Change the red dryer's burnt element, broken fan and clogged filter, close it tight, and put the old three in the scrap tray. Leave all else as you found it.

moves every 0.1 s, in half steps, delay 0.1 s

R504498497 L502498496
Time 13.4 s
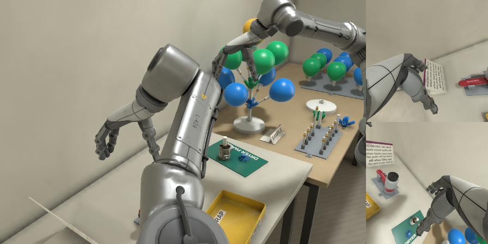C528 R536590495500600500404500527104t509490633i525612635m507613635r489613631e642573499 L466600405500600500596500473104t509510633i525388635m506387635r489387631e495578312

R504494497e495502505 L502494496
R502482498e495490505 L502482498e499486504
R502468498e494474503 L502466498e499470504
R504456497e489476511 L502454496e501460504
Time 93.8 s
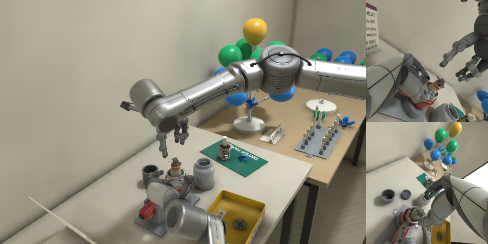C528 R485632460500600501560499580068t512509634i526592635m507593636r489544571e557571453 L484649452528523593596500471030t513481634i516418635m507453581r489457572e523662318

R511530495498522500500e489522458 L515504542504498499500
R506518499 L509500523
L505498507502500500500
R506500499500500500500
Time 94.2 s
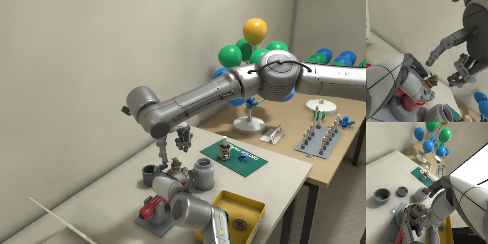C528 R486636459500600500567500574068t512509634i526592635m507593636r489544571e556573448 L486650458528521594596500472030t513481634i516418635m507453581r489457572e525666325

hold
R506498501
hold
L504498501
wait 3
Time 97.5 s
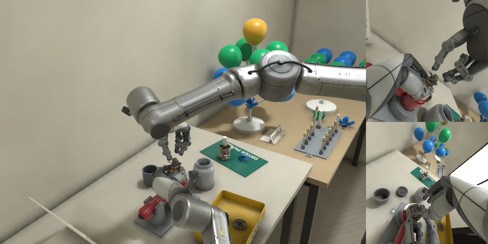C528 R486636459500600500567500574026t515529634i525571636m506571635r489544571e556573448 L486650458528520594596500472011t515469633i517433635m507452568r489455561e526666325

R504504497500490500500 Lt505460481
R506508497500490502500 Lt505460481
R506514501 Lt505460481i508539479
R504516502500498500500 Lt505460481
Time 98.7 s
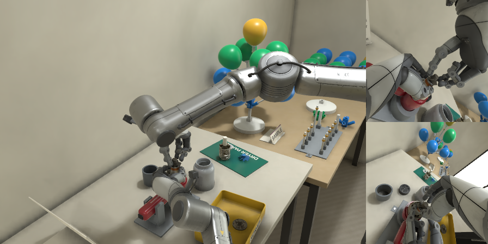C528 R486641459500600500563500578026t515529634i525571636m506571635r489544571e557574451 L486650458528520594596500472011t515469633i517433635m507452568r489453560e526666325

Rt501505500i500493500m500495500 Lt505460481
Rt501505500i500493499m500495500 Lt505460481
Rt501504500i500493499m500495500 Lt505460481
Rt500499500i500498499m500495500 Lt505460481
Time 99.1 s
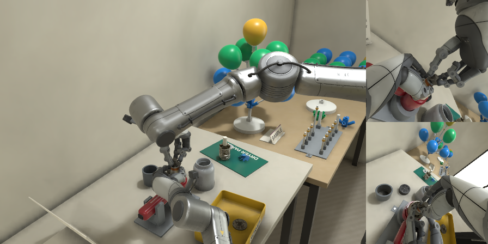C528 R486641459500600500563500578017t516533634i526566636m506566636r489544571e557574450 L486650458528520594596500472011t515469633i517433635m507452568r489453560e526666325

Rm500495500 Lt505460481
Rm500494500 Lt505460481
Rm500494500 Lt504460482
Rm500493499 Lt504460482
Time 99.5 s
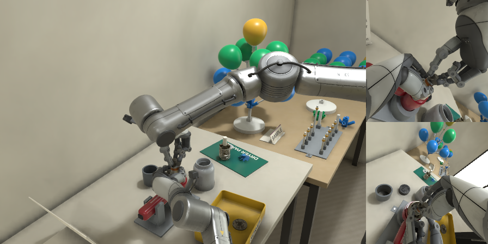C528 R486641459500600500563500578016t515531634i526565635m507562637r489544571e557574450 L485650458528520594596500472011t515469633i517432635m507452568r489453560e526666325

Rt501508498i499497499m500496497 Lt504461482
Rt502520494i498492497m500491494r500500497 Lt504461482
Rt503530489i498487495m499487492 Lt504461482
Rt503530489i498486495m499483491r500500497 Lt504461482
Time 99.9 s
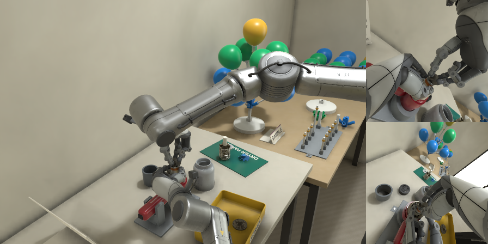C528 R486641459500600500563500578011t516536633i525564635m507561636r489544570e557574450 L485650458528520594596500472011t515469633i517432635m507452568r489453560e526666325

Rt502525490m498481489r500500497 Lt504460482
Rt502526489m498482490r500500497 L502504500t504461482
Rt502525489r500500497 L504508501t504461482
Rt502524489r500500497 L504512501t503462482
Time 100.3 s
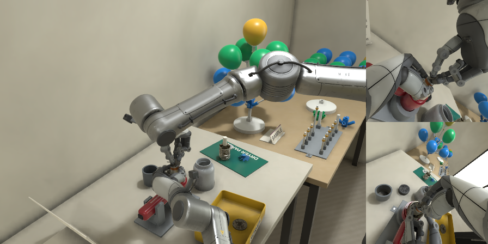C528 R486640458500600500563500578006t517540633i525561634m508562637r489544566e557574450 L486650458527520594596500472010t516468633i516431635m507452568r489453560e526666325

Rt502526489i498486495m500488494r500501497 L502516500t503462482i508541478
Rt502526489r500501497 L502518500t503462482
Rt502527489 Lt503463483
Rt502527488m500489494r500501498 Lt504462482i507541478
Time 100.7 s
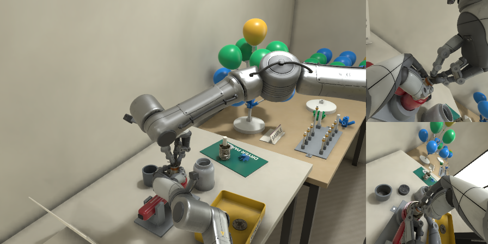C528 R487640458500600501563500578004t517539633i526561634m506557635r489545562e557574450 L486650458528520594596501472010t516467633i517431635m507452568r489453560e526666325

Rt502527488 Lt504462482
Rt502527488m499490495r500501499 Lt504462482
R499496504t502528488r500501499 Lt504462482
R499476504t502528488i496486494 Lt504462482
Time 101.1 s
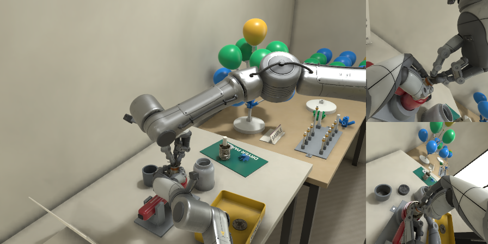C528 R487640458500600500563499578004t517539633i526561635m507558635r489546561e556574450 L486650458528520594596500472010t516467633i518431635m507452568r489453560e526666325

R501468504t502527488 Lt504462482
R502474502t501526489i496483493m499489494 Lt504462482
Rt500522491i497483493m499491495 Lt504462482
R502500500t499516494i497486495m500494497 Lt504462482
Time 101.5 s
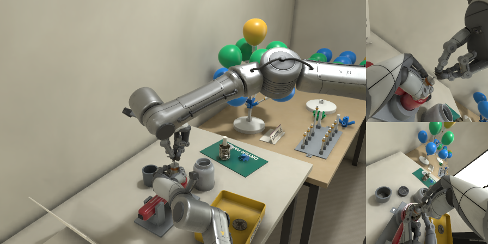C528 R486636459500600500563500578004t517540633i526563635m507558636r489546560e557572450 L486650458528520594596500472010t516467633i518431635m507452568r489453560e526666325

Rt499516494 Lt505462482
R502498502500476500500t499513495i497490496m500496498e507470511 L502512500t502480493i503522492
R502498502500434500500t498510496i498491496m500497498e524432547 L502508500t500499500i500501500
R506498503500404500500t498508498i498492497m500498499 L502502500t500501500i500499500
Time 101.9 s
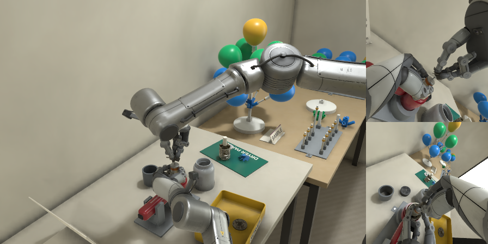C528 R486636459500600501544499590005t517540633i526563635m507558636r489546560e559565455 L486650458528520594596500472011t516468633i518430635m507452568r489453560e526666325

R508498501498394500500t498508498 L502498502
R506498501498390500500t498509497i498490497 L502496502i500500499
R504498499498388502500t498510497 L502496500t500500499i500499500
R504498499498388502500t497509497i498491497 Lt499504500i500496500m500500501
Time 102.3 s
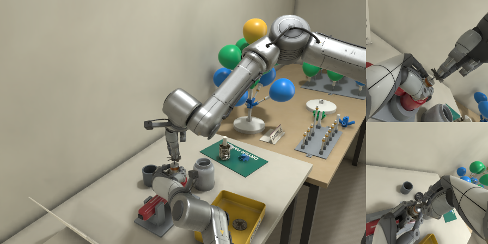C528 R486636459501600501465500594005t517538633i525562635m507558636r489546560e570554474 L485650458528521594596500472014t515470633i518428635m507452568r489453560e526666325

R504498501498388502500t497508497i498492497e563496593 Lt498510500i499491500m500501506r500502505
R504498501498410502500t497508497m499499499 Lt498514501i499488500
R504496501498452502500t497509497 Lt498512501i499488500m500500506r500501506
Rt497509497i499493497 Lt498510500i499489500m500500506r500501506
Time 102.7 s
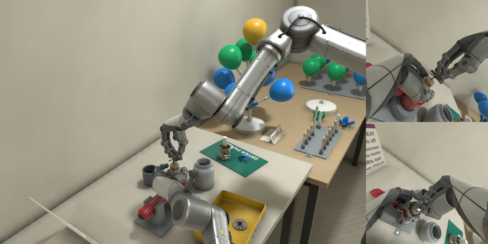C528 R487636459501600500417500556006t516538633i525562635m507557635r489546560e580553489 L486650458528521594596500472032t513483634i517416635m507453574r489455565e526666325

Rt497507498i499494498 Lt498509500i499490500m500500506r500501505
Rt497505498i500495498 Lt498510500i499489500r500501504
Rt497505498r500500501 Lt499509500i500492500
Rt497506498
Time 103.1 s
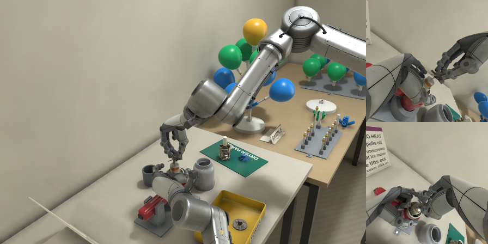C528 R487636459500600500417500556006t516537633i526562635m507557635r489546560e580553489 L486650458528521594596500472050t511494634i516403635m507453580r489456571e526666325

R500498500t498506499 L504498501
Rt498506499r500500501 L504498501
Rt498506498
Rt498506498
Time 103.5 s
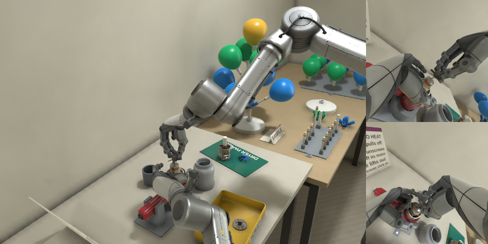C528 R486636459500600500417500556007t516537634i526562635m507558635r489546561e580554489 L486650458528521594596500472053t511497634i516401635m507453580r489456571e526666325

Rt498506498i499496499
Rt498506498
R502500500t498506498e500538516
Rt498507498i499495498e500578532
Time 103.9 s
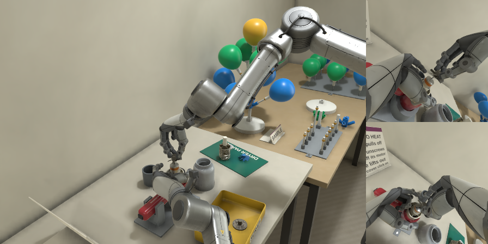C528 R486636458500600500417500556006t516537633i526562635m507558635r489546562e580556490 L486650458528521594596500472053t511497634i516401635m507453580r489456571e526666325

Rt498507498e501600536
Rt498508498i499494498e504602531
Rt498509497r500500499e501608520
Rt498510497i498493498e499612510
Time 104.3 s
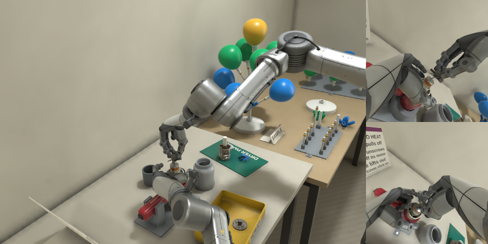C528 R486636459500600500417500556006t516537634i526562635m507558635r489546562e581571496 L486650458528521594596500472053t511497634i516401635m507453580r489456571e526666325

Rt498509497e498608500
Rt497509497m500498499e497610490
Rt497509497e493602479
Rt497509497e496566483
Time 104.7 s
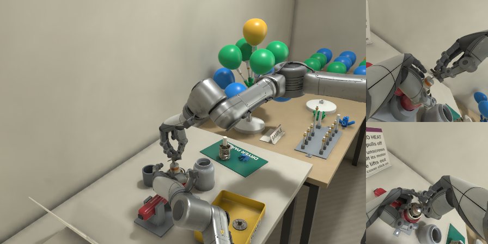C528 R486636459500600499417500556006t517538633i525562635m507558635r489546561e581599495 L486650458528521594596500472053t511497634i516401635m507453580r489456571e526666325

Rt497509497
Rt498506499i499494498m500499500
Rt498506499
Rt498506498
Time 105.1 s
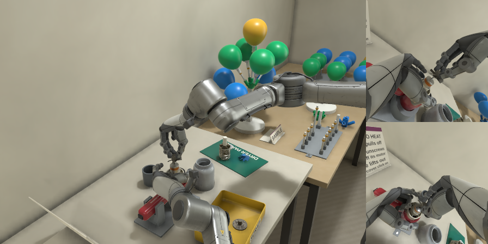C528 R486636459500600500417500556006t516537634i525562635m507558636r489546561e581602495 L486650458528521594596500472053t511497634i516401635m507453580r489456571e526666325

R504490501t498506498r500500501 L501498496
R504470501t498506498 L496496481498500502500
R513454490502498500500t498506498 L493494463496500501500
R533452466500494500500t498506498 L487490444494500503500
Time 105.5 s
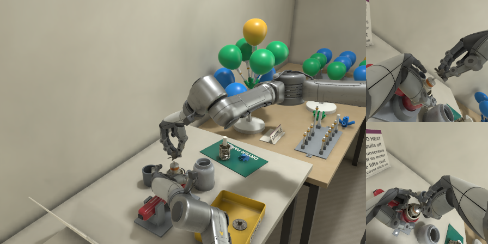C528 R487631458500600500417500555006t516537634i525562635m507558636r489546562e580599495 L484649454527522594596500472053t511497634i516401635m507453580r489456571e524665321

R552466444500492500500t498506498 L483490431492500503500e471458430
R567492430500492500500t498508498 L483488427490500503500
R574518425500492500500t498509498i499494498r500500499 L483490427490500503500
R576528423500492498500t498510497i499493498e499522494 L481490429492502503500
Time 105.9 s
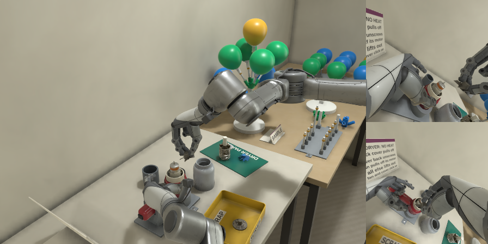C528 R498628446499600500414499551006t516537634i525562635m507558636r489546562e581599496 L481648441527528592596500472053t511497634i516401635m507453580r489456571e520658309

R575530421498492498500t497510496i499493497e496494498 L484492437492502503500
R575532419498492498500t497510497i499491497m500497499e492466499 L488494452494500501500
R572544427500492498500t497510497e491480495 L494494469496500501500
R562564439500492498500t497510497e493520489
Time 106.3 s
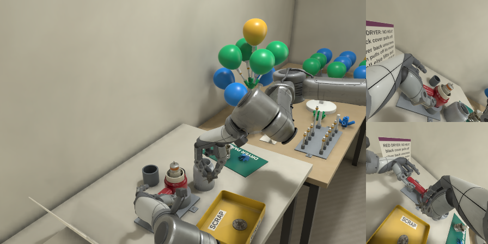C528 R513635429499600501411499546006t516538634i526562635m507558636r489546561e581599495 L477647428526533590596500472053t511497634i516401635m507453580r489456571e518649295

R546584456498492498500t497510497 L500498498
R525598475498492498500t498509497i498493497
R513606490498492498500t498507498i498494498m500498499
R506608497500492500500t498508498e522560501
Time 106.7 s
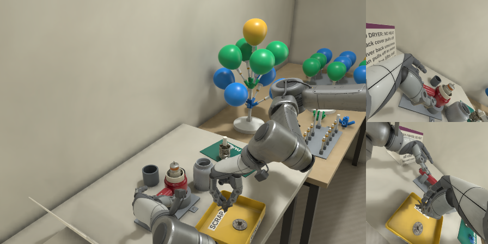C528 R521654421500600500409500540006t516537634i526561635m507557636r489546561e580607493 L477647428527534590596500472053t511497634i516401635m507453580r489456571e517647293

R504596501500494500500t498509497e520550501
R504574502500496500500t498511497i499493498e518540500
R504554501t498511496i499492497e514530500
R502540500t498509497i499493497
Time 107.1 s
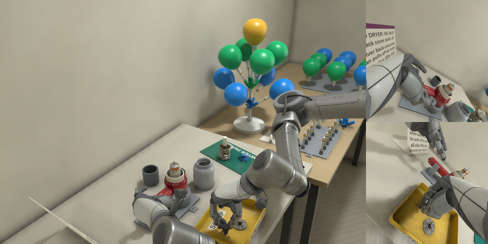C528 R521673421501600501407500537006t516538634i526562636m507558636r489546561e584618492 L477647428526534590596500472053t511497634i516401635m507453580r489456571e517647293

R502528500t498507498i498494498
R502512500t498507498
Rt498507498r500500501
Rt498510497i499494498
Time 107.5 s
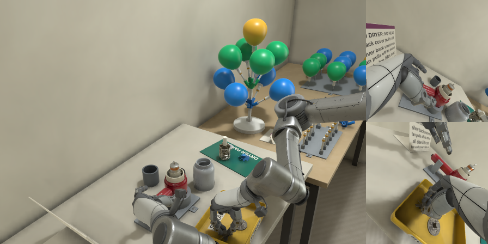C528 R521677421500600501407500537006t516537634i525561635m507557636r489546561e585622491 L477647427526534590596500472053t511497634i516401635m507453580r489456571e517647293

Rt498511497i499493498r499500500
Rt499507498i499496499m500499500r500500499
R504500501t500501500i500499500m500499500
R504498501t500499500i500501500m500501500r501500500
R502496500
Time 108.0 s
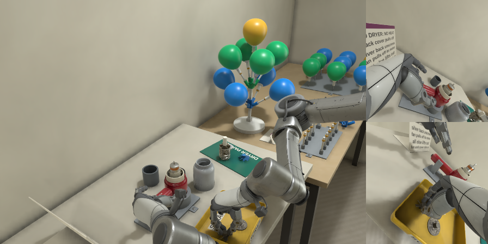C528 R521677421500600501407500537007t516536634i525562636m507557636r489546561e585622491 L477647428527534590596500472053t511497634i516401635m507453580r489456571e517647293

R502488502t500499500i500501500m500502500
R502470500500498500500t500499500i500502500m500502500
R502448500500494502500t499496500i499505500m500505500
R502424502500486500500t499493500i500508500m500510500r500498504e495448522
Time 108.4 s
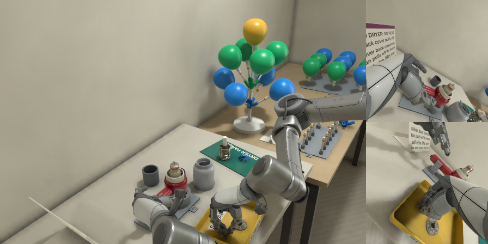C528 R521675421500600500407500536010t516535634i525563636m507559636r490546561e585621492 L477647428527534590596500472053t511497634i516401635m507453580r489456571e517647293

R497408508500478500500t498490500i500510500m500515500r500497507e498426532
R486402518500472500500t498489500i501510500m500515500r500498507
R474408533500470500500i500508500r499499506
R460422547498470500500t500497500m500505500
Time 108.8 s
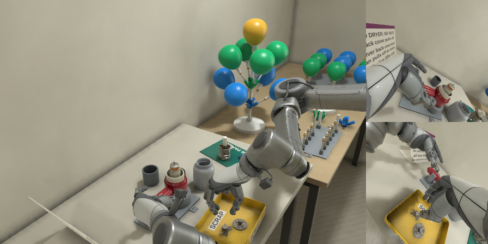C528 R519654424500600501402500519036t514523634i526576636m507576636r490543568e586603500 L477647427527534590596500472053t511497634i516401635m507453580r489456571e517647293

R446434560498470500500t500501500i500502500r500500502
R439444569500472500500
R437450570500474500500r500500501e521446523
R438454571500474502500
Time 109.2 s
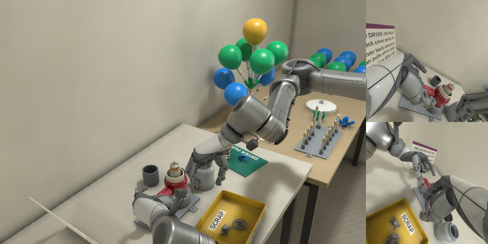C528 R507641437501600501400501497040t514523634i525579636m507579636r489543571e591590506 L477647428526534590596500472053t511497634i516401635m507453580r489456571e517647293

R436452572500474502500
R436454572500472502500
R441468567500472502500
R452498556500470502500
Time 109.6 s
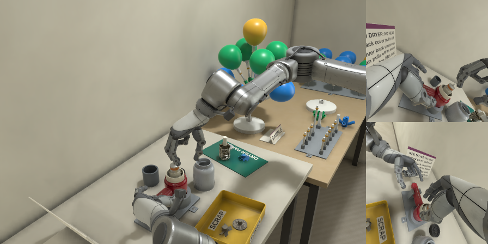C528 R492632452500600500403500477039t514523634i526579636m507579636r489543571e592583506 L477647428526534590596500472053t511497634i516401635m507453580r489456571e517647293

R466528542500472502500
R483542522500482502500
R497542508502490500500e495522493
R504540501502496500500e495518495
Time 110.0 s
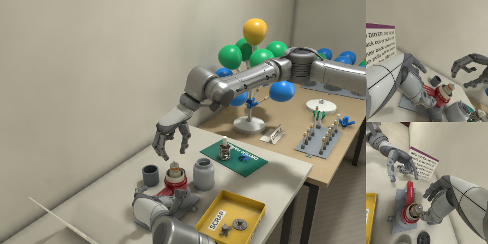C528 R486637459500600500408500461039t514523634i526579636m507579636r489543571e590586505 L477647428526534590596500472053t511497634i516401635m507453580r489456571e517647293

R506536499
R506538501
R502524500
R502514500
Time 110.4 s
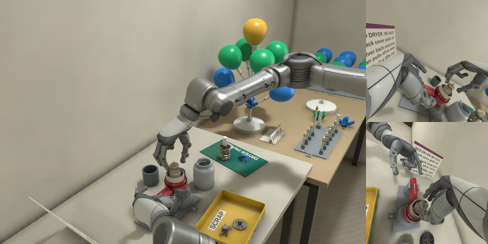C528 R486646459500600500409500460039t514523634i526579636m507579636r489543571e590591505 L477647428526534590596500472053t511497634i516401635m507453580r489456571e517647293

hold
hold
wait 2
Rt501503500i500496500m500497500
Rt501507500i500493500m500493500
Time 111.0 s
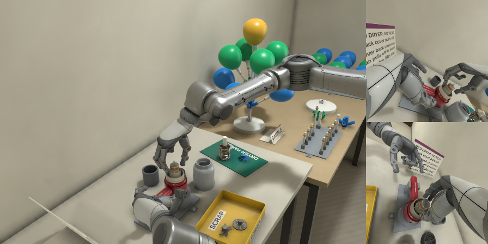C528 R486647459500600500409500460039t514523634i526579636m507579636r489543571e590591505 L477647428526534590596500472053t511497634i516401635m507453580r489456571e517647293

Rt502510500i500490500m500490500
Rt502511500i500490500m500489500
Rt502510500i500494500m500494500
Rt500501499i500497499m500499499
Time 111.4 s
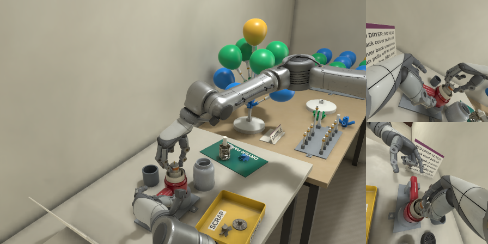C528 R486647459500600500409500460022t515531635i526570636m507569636r489543571e590591505 L477647428526534590596500472053t511497634i516401635m507453580r489456571e517647293

Rt501509497i499494498m499496497r500500498
Rt502517494i498491497m499492496r500500497
R504490501t502521493i498490496m499491496r500500497
R504472501t502521494i498488497m500491497r500500497
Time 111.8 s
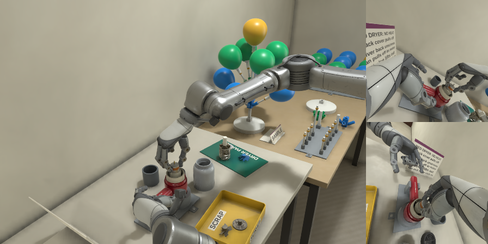C528 R486647459500600500409500460020t516532634i526569636m506568635r489543569e590591505 L477647428527534590596500472053t511497634i516401635m507453580r489456571e517647293

R502452500500502502500t502520494i498488496r500500497
R500436500500508502500t502519494r500500497
R488436500500516500500t501519493r500501497
R461458505500524500500t501520494r500501497
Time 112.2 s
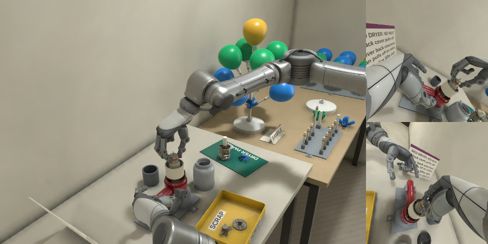C528 R484635460500600500406500465019t516532634i526569636m507567635r489544565e589585505 L477647428526534590596500472053t511497634i516401635m507453580r489456571e517647293

R434484508500532500500t501520494r500501497e448488453
R416506511500536500500t501520494r500501497
R412520511500538502500t501520494
R420534510502538502500t501520494r500501498
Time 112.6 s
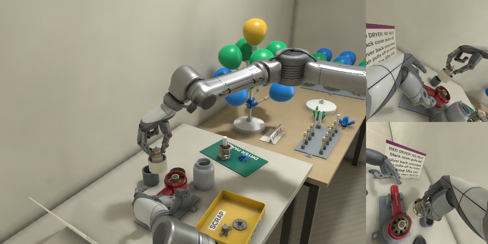C528 R470635461501600500401501486019t516532634i526569636m507567635r489545562e581583497 L477647428526534590596500472053t511497634i516401635m507453580r489456571e518646293

R434544510502538502500t501520494r500502499
R453560506502538502500t501520494
R469574504502538502500t501520494
R486586502502536502500t501520494e476552453
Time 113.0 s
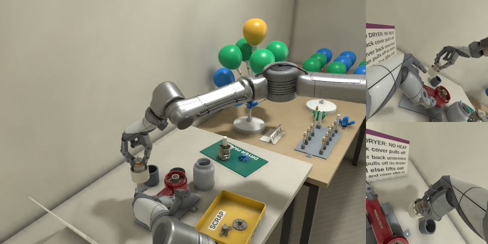C528 R456646463501600499401501515019t516532634i526569636m507567635r489547560e570590482 L477647428526534590596500472053t511497634i516401635m507453580r489456571e518647293

R498584502502532502500t501520494e486550464
R504568501502524502500t501520494e488544470
R504552501502514502500t501520494 L504496501
R504538501t501520494
